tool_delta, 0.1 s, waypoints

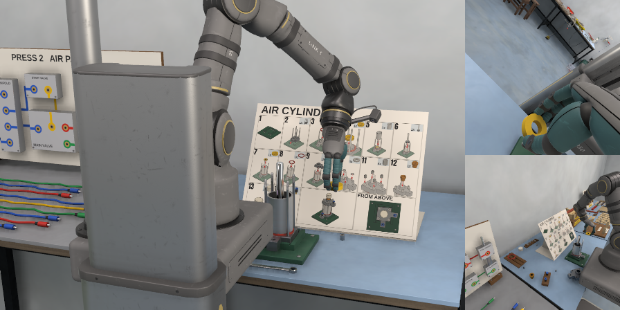R 201 446 1336, 0 100 1, -36 1 -93, 28, tips 12 17 104, 18 57 106, 4 58 105. Base. Camera 1414, -1 27 96, 100 2 0

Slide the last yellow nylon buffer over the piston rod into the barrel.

R431485435500500501486t502513497i499491498m500496499 B500500500
